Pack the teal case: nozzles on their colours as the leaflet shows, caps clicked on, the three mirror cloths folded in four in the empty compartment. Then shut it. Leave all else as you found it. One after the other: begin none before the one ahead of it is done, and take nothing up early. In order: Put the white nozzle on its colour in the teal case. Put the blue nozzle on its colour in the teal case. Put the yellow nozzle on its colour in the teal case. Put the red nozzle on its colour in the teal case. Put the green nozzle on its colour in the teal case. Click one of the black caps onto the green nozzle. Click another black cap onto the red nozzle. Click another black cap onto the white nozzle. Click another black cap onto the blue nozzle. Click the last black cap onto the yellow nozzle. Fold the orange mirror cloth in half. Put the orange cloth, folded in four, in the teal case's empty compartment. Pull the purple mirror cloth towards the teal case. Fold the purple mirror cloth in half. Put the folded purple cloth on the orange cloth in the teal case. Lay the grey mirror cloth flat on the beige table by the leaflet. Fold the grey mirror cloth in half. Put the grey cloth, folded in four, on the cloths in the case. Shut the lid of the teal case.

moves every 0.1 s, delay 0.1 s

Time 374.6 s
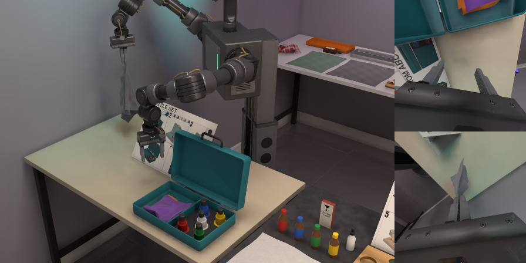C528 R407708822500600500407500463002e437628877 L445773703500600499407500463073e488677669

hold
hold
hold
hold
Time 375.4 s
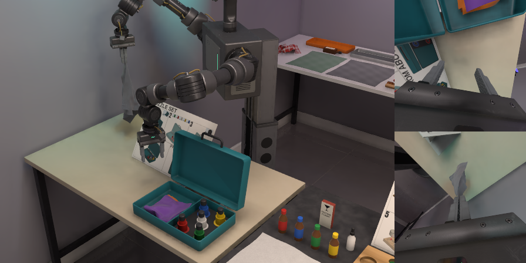C528 R407708822500600500407500463002e437628877 L445773703500600499407500463073e488677669

hold
hold
hold
hold
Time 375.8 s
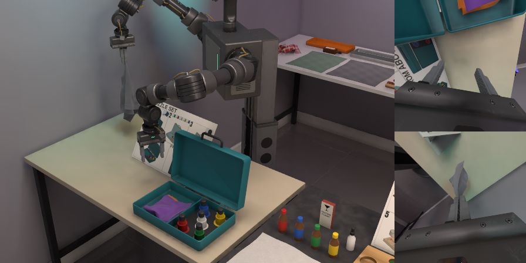C528 R407708822500600500407500463002e437628877 L445773703500600499407500463073e488677669

hold
hold
hold
hold
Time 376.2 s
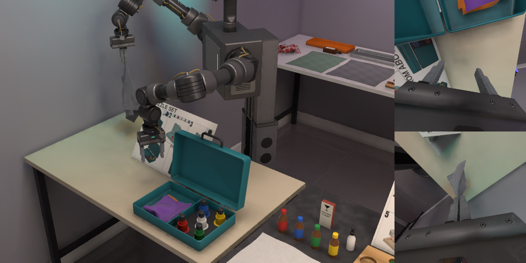C528 R407708822500600500407500463002e437628877 L445773703500600499407500463073e488677669

hold
hold
hold
hold
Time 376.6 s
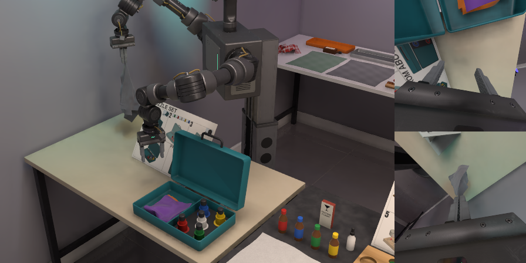C528 R407708822500600500407500463002e437628877 L445773703500600499407500463073e488677669

hold
hold
hold
hold
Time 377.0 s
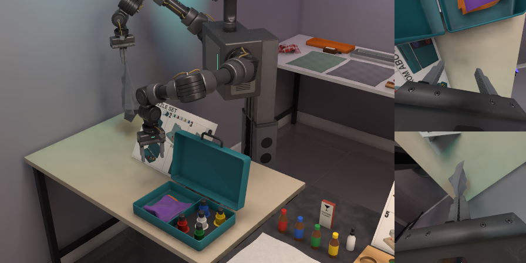C528 R407708822500600500407500463002e437628877 L445773703500600499407500463073e488677669

hold
hold
hold
hold
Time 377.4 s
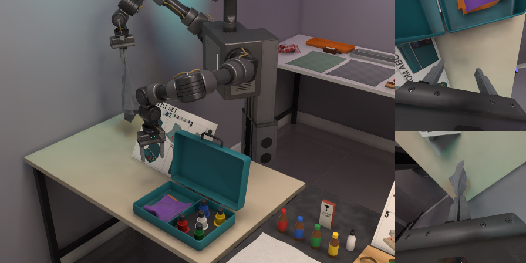C528 R407708822500600500407500463002e437628877 L445773703500600499407500463073e488677669

hold
hold
hold
hold
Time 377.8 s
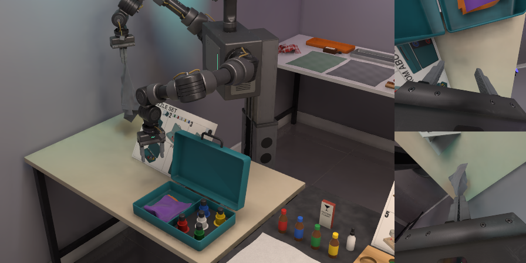C528 R407708822500600500407500463002e437628877 L445773703500600499407500463073e488677669

hold
B502500502
B508500512
B518500527
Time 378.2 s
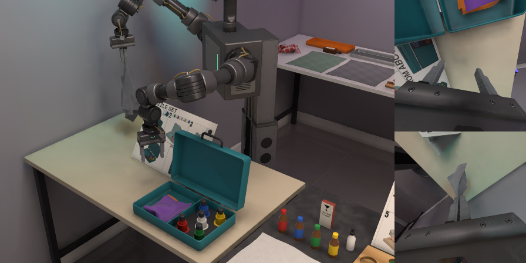C528 R406708822500600500407500462002e437628876 L445773703500600499407499462073e488677669

R498501497 L499502498 B528501543
L498503496 B537502556
R497502494 B543503564
L500501497 B547503568
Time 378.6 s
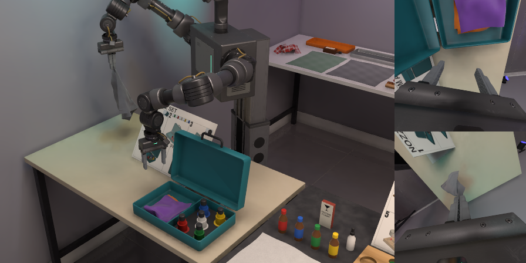C528 R393708798500600500414500450002e419628860 L449773685500600499414499450073e494677659

R501499499500499500500 B548503569
B546503566
B541503560
R502499501 B534502550
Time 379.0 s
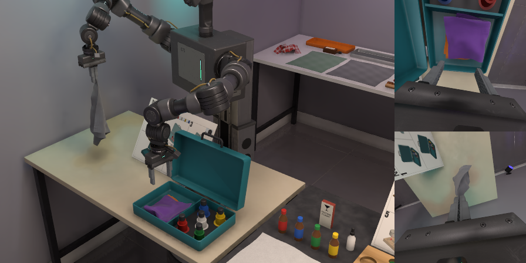C528 R379708754501600500428500431002e388628816 L459773658500600499428500431073e512677642

B525501535
R502498504 L501498503 B515501521
hold
R500499506 L499498504
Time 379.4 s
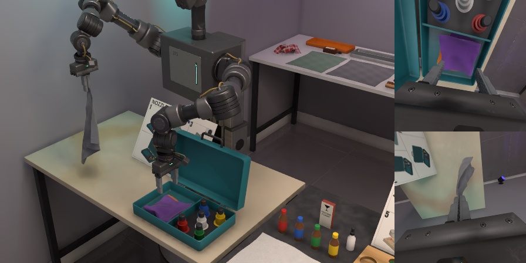C528 R377708739500600500433501425002e381628803 L464773649500600500433500426073e517677638

hold
hold
R500500498
hold
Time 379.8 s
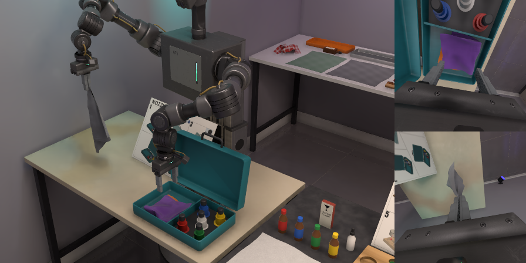C528 R377708741500600500433500426002e381628803 L463773650500600499433499426073e516677638

hold
hold
hold
hold
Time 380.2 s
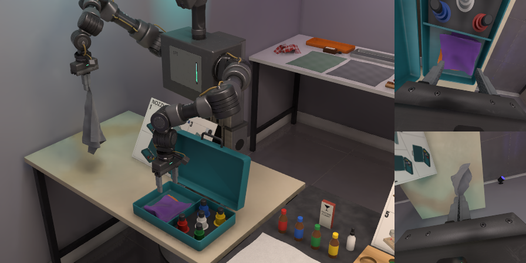C528 R377708741500600500433500426002e381628803 L463773650500600499433499426073e516677638

B500500500
hold
hold
hold
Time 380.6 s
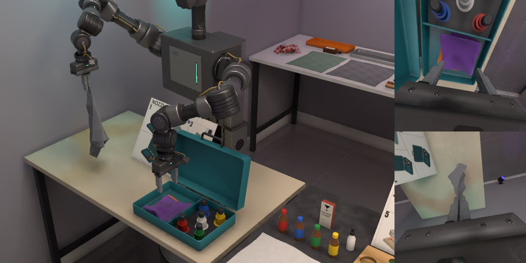C528 R377708741500600500433500426002e381628803 L463773650500600499433500426073e516677638

hold
hold
hold
hold
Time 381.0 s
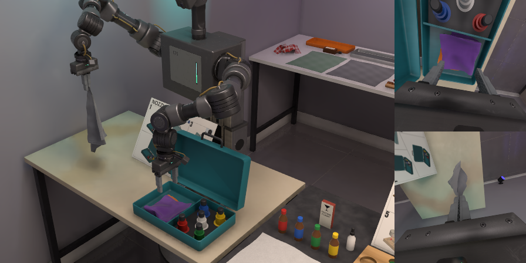C528 R377708741500600500433500426002e381628803 L463773650500600499433500426073e516677638

hold
hold
hold
hold
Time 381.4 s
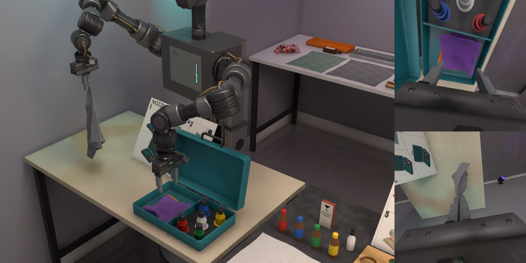C528 R377708741500600500433500426002e381628803 L463773650500600499433499426073e516677638

hold
hold
hold
hold
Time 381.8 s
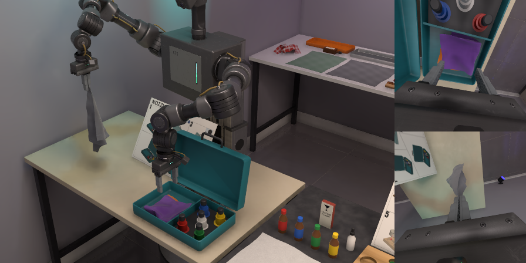C528 R377708741500600500433500426002e381628803 L463773650500600499433500426073e516677638

hold
hold
hold
hold
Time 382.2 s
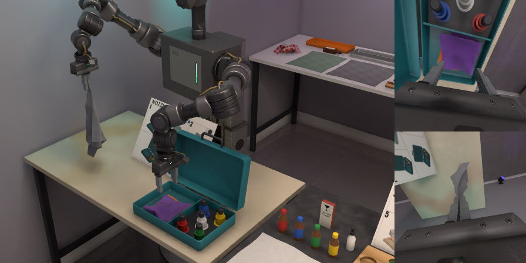C528 R377708741500600500433500426002e381628803 L463773650500600499433500426073e516677638

hold
hold
hold
hold
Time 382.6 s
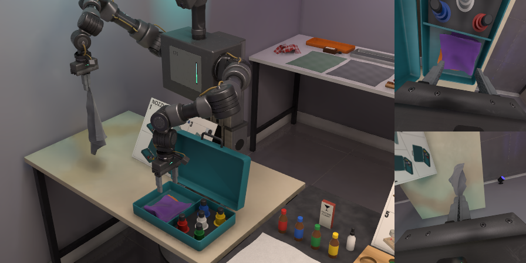C528 R377708741500600500433500426002e381628803 L463773650500600499433500426073e516677638

hold
hold
hold
hold
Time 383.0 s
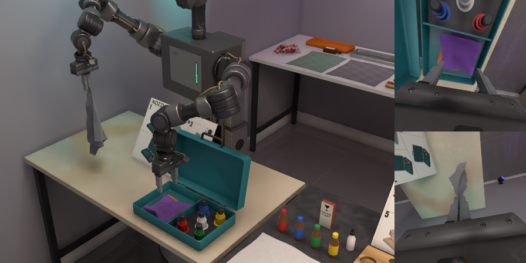C528 R377708741500600500433500426002e381628803 L463773650500600499433500426073e516677638

hold
hold
hold
hold
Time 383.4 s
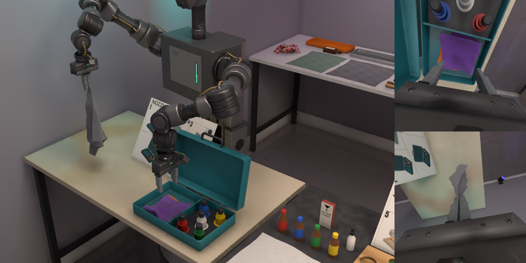C528 R377708741500600500433500426002e381628803 L463773650500600499433500426073e516677638

hold
hold
hold
hold
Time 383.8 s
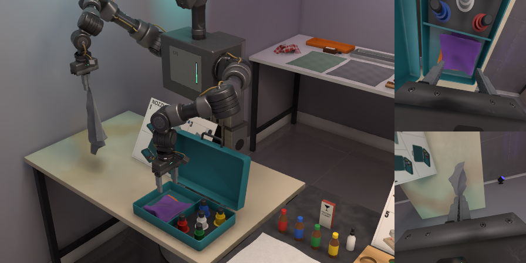C528 R377708741500600500433500426002e381628803 L463773650500600499433500426073e516677638

hold
hold
hold
hold
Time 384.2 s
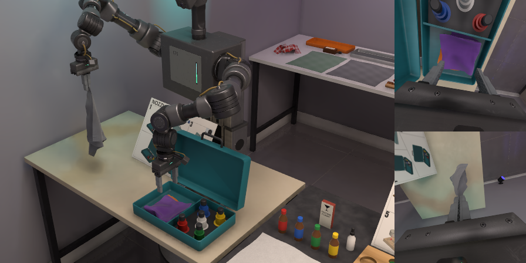C528 R377708741500600500433500426002e381628803 L463773650500600499433500426073e516677638

hold
hold
hold
hold
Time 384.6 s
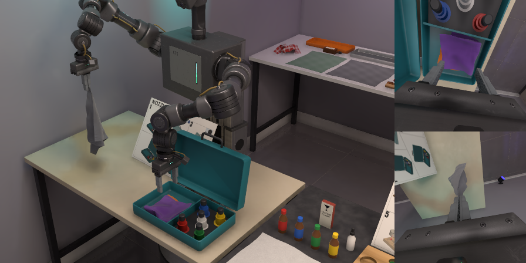C528 R377708741500600500433500426002e381628803 L463773650500600499433500426073e516677638

hold
hold
hold
hold
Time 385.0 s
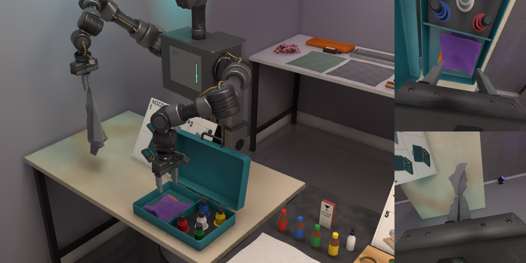C528 R377708741500600500433500426002e381628803 L463773650500600499433500426073e516677638

hold
hold
hold
hold
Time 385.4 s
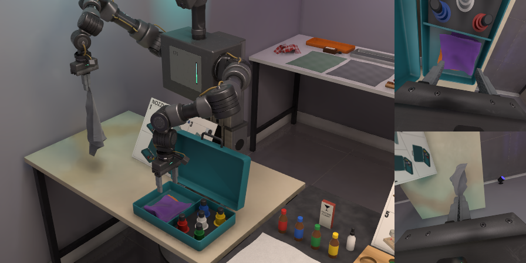C528 R377708741500600500433500426002e381628803 L463773650500600499433500426073e516677638

hold
hold
hold
hold
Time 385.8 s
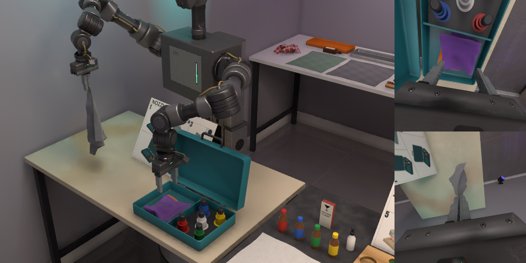C528 R377708741500600500433500426002e381628803 L463773650500600499433500426073e516677638

hold
hold
hold
hold
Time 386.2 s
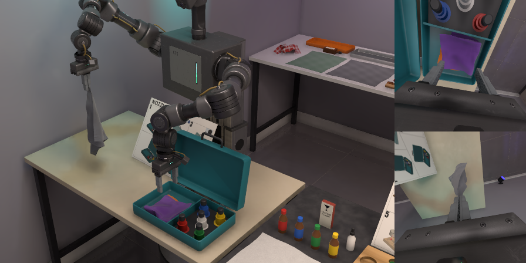C528 R377708741500600500433500426002e381628803 L463773650500600499433500426073e516677638

hold
hold
hold
hold
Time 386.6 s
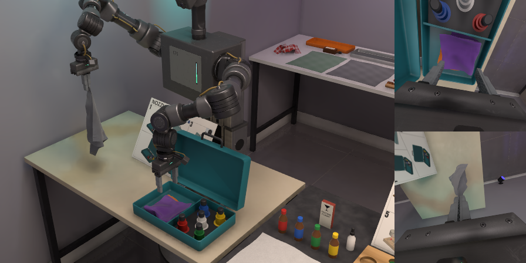C528 R377708741500600500433500426002e381628803 L463773650500600499433500426073e516677638

hold
hold
hold
hold
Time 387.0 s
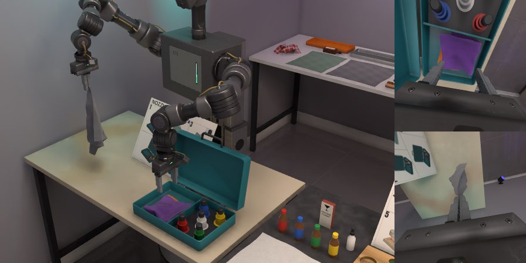C528 R377708741500600500433500426002e381628803 L463773650500600499433500426073e516677638

hold
hold
hold
hold
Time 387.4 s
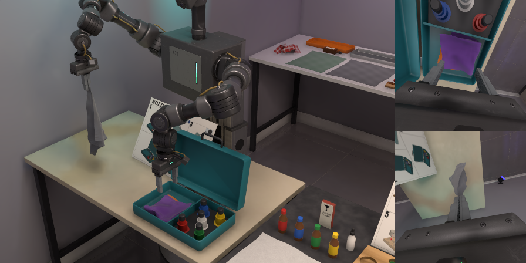C528 R377708741500600500433500426002e381628803 L463773650500600499433500426073e516677638

hold
hold
hold
hold
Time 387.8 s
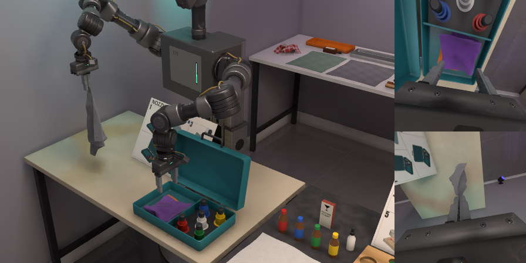C528 R377708741500600500433500426002e381628803 L463773650500600499433500426073e516677638

hold
hold
hold
hold
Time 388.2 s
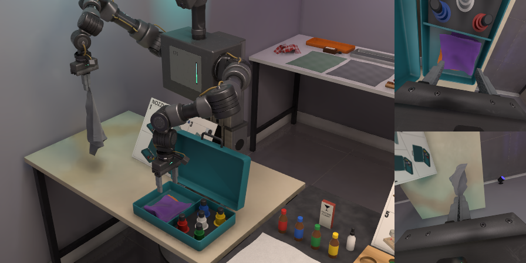C528 R377708741500600500433500426002e381628803 L463773650500600499433500426073e516677638

hold
hold
hold
hold
hold
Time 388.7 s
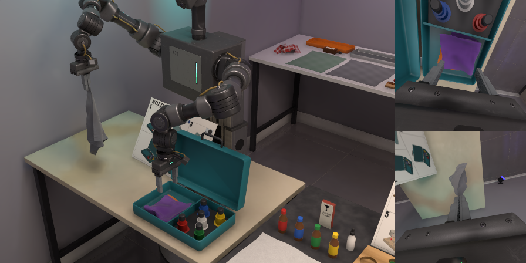C528 R377708741500600500433500426002e381628803 L463773650500600499433500426073e516677638

hold
hold
hold
hold
hold
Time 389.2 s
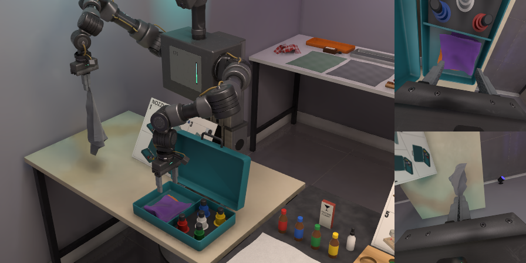C528 R377708741500600500433500426002e381628803 L463773650500600499433500426073e516677638

hold
hold
hold
hold
R501500500500498500500 L495497504502502502472
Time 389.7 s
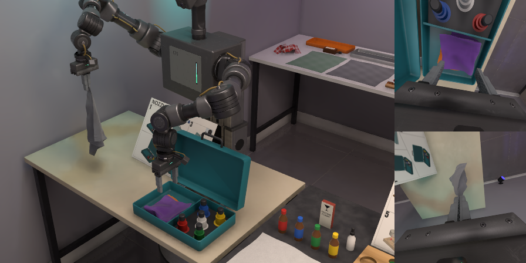C528 R377708741500600500433500426002e381628803 L463773650500600499433500426073e516677638

R501500500500496500500 L489494507505503504500
R501499499500494500500 L485491510507505505500
R502499499500493500500 L481490513508506506500
R502500498500493500500 L478488515510507507500
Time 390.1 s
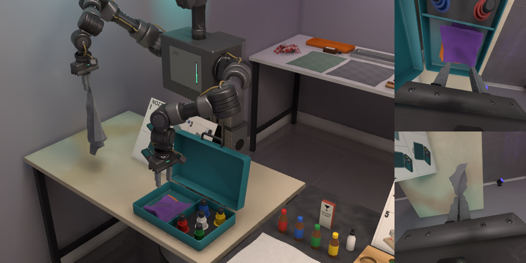C528 R377708741500600500438500422002e381628803 L458770653495600507428501430045e517677638

R502500498500492500500 L475487517511508508500
R502500498500491500500 L472486519511508508500
R502500499500491500500 L470485521511507508500
R502500499500492500500 L469486523511507508500e489500502
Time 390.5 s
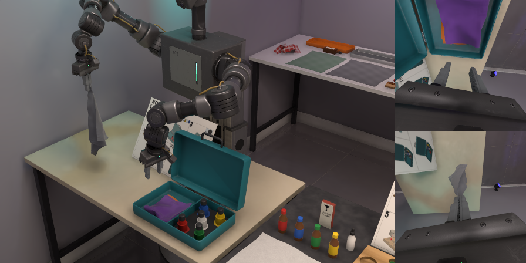C528 R378708740500600500449500414002e382628802 L446764663485595527420504440045e515678638

R502500499500492500500 L470488524511508508500
R502500499500492500500 L475491521511508507500
R502500499500491500500 L480493518512507506500
R502500498500491500500 L483494517512507506500
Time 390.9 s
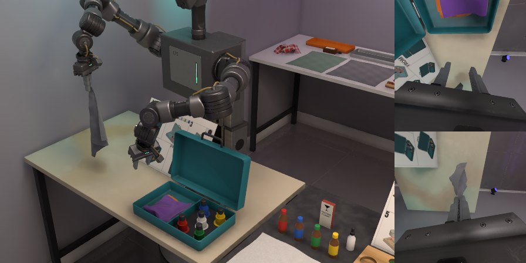C528 R379708739500600500459500409002e383627801 L436760671480589542414505449045e510679639

R502500498500491500500 L483495517513508506500
R502499498500492500500 L480495519513508505500
R502499499500492500500 L477495523513508505500
R502500499500492500500 L476495525512508505500
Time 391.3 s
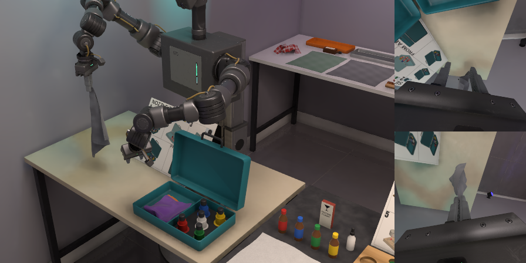C528 R380708738500600500471500404002e384627801 L428758679480577560408507461045e505684640

R502500499500491500500 L475495525512508505500
R502500499500491500500 L475494524512508505500
R502500499500492500500 L476494523512507505500
R502500498500492500500 L476494524512507505500
